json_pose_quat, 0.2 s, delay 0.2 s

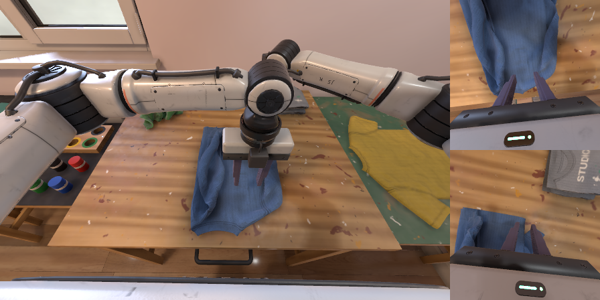R 627 -124 903, 31 0 -95, 0 -100 0, 31. L 359 -56 924, -1 0 -100, 1 -100 0, 48. Base. Camera 146 1 1305, 63 1 -77, 1 -100 0
{"right": {"position": [0.627, -0.124, 0.903], "rotation": [0.001, -0.988, -0.002, -0.156], "gripper": 0.031}, "left": {"position": [0.359, -0.056, 0.924], "rotation": [0.001, -1.000, -0.003, 0.004], "gripper": 0.048}, "base": [0.000, 0.000, 0.000]}

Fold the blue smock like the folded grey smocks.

{"right": {"position": [0.634, -0.111, 0.876], "rotation": [0.000, -0.987, -0.002, -0.158]}, "left": {"position": [0.351, -0.121, 0.896], "rotation": [0.001, -1.000, -0.003, 0.000]}}
